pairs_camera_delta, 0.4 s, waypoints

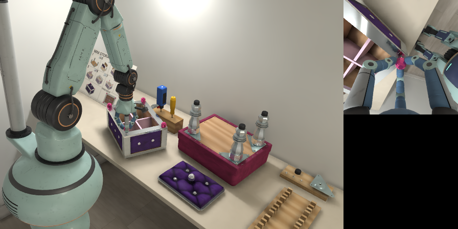R -205 59 1315, -7 86 51, -75 29 -59, 20, tips 0 -18 146, 16 9 146, -15 7 146. Base. Camera 903, 6 -86 -51

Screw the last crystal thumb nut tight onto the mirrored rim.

position x=-1 y=+6 z=+3 rotation rx=-0.5 ry=-0.3 rz=+0.4 grip=-14 thumb thumb_x=+0 thumb_y=+12 thumb_z=-6 index index_x=-13 index_y=-11 index_z=-8 middle middle_x=+14 middle_y=-8 middle_z=-8 | base forward=+0 left=+0 turn_left=+0.0
